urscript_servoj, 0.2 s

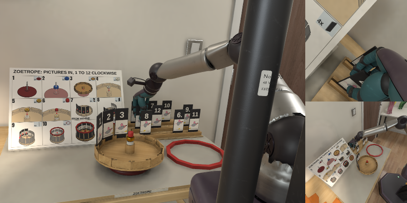R joints 0 63 45 63 -61 35 29, 710 288 90, 0 0 -100, 90 43 0, 18, tips 15 30 125, 21 63 126, 4 63 125, -13 63 122, -27 65 109. Torso joints 667. Base. Camera -407 314 460, 96 -7 -26, -5 -100 8
servoj([-0.0036, 1.0994, 0.7919, 1.0989, -1.0575, 0.6132, 0.5050])
rq_move(208)
set_thumb([0.015, 0.030, 0.125])
set_index([0.021, 0.063, 0.126])
set_middle([0.004, 0.063, 0.125])
set_ring([-0.013, 0.063, 0.122])
set_little([-0.027, 0.065, 0.109])
set_torso([0.667])
set_base([0.000, 0.000, 0.0000])

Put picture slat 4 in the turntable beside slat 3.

servoj([-0.0156, 1.1335, 0.7624, 1.1062, -1.0934, 0.5677, 0.5429])
rq_move(209)
set_little([-0.027, 0.066, 0.109])
